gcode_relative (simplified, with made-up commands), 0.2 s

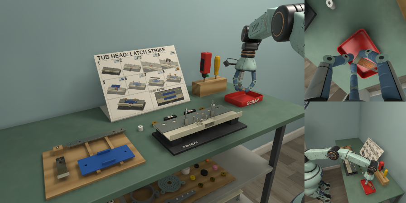R 557 -350 70, -5 15 -99, 36 -92 -16, 21, tips 0 -13 142, 20 6 146, -21 7 146. Base. Camera -74 471 422, 82 -43 -39, -48 -88 -4

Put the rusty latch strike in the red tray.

G91 G1 X0.0 Y0.0 Z0.0 A0.0 B0.0 C0.0 S6.5
